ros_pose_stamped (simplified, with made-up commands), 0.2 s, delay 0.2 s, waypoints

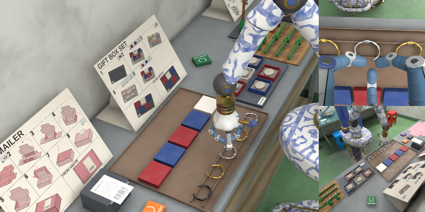R 376 160 70, -6 -2 -100, 48 88 -5, 17, tips 0 -18 133, 13 8 133, -13 8 133. Base. Camera -44 1222 1172, 42 -65 -63, -86 -50 -6
pose: {position: {x: 0.3765, y: 0.1597, z: 0.0700}, orientation: {x: -0.249, y: -0.968, z: 0.017, w: 0.028}}
gripper: {position: 0.0167}
thumb: {thumb_x: 0.0000, thumb_y: -0.0183, thumb_z: 0.1328}
index: {index_x: 0.0131, index_y: 0.0076, index_z: 0.1327}
middle: {middle_x: -0.0134, middle_y: 0.0079, middle_z: 0.1327}
base: {forward: 0.0000, left: 0.0000, turn_left: 0.000}

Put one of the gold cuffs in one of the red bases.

pose: {position: {x: 0.3554, y: 0.2456, z: 0.0478}, orientation: {x: -0.253, y: -0.967, z: 0.013, w: 0.031}}
gripper: {position: 0.0104}
thumb: {thumb_x: 0.0000, thumb_y: -0.0154, thumb_z: 0.1326}
index: {index_x: 0.0136, index_y: 0.0072, index_z: 0.1324}
middle: {middle_x: -0.0129, middle_y: 0.0076, middle_z: 0.1335}
base: {forward: 0.0000, left: -0.0002, turn_left: 0.000}
